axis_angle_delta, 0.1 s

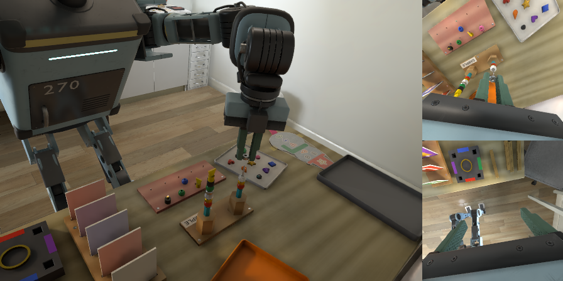R 342 -363 273, 0 0 -100, 0 -100 0, 110. L 635 125 169, -1 0 -100, 68 73 -1, 14. Base. Camera 921 -275 507, -58 60 -55, 67 74 9

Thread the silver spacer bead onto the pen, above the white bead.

right position: 0.0 0.0 0.0
left position: 0.1 0.0 -0.2; rotation: -0.49 -0.87 0.09 0.4; gripper: 1.2
